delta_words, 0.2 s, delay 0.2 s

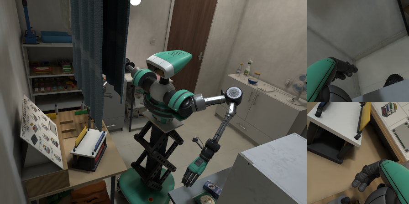R -342 874 1277, 0 100 0, -35 0 -94, 35, tips 15 22 124, 24 72 125, 6 72 125, -10 40 66, -21 39 60. L 325 863 770, 3 100 3, 77 -5 64, 96, tips 15 12 123, 21 -106 124, 4 -106 125, -13 -107 122, -28 -104 102. Base. Camera 1014, 6 47 88, 99 -13 0

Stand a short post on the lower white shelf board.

R down 8 tipaway 0 open 1t500500500i500500500m500500500r500500500l500500500 L near 1 B500500500
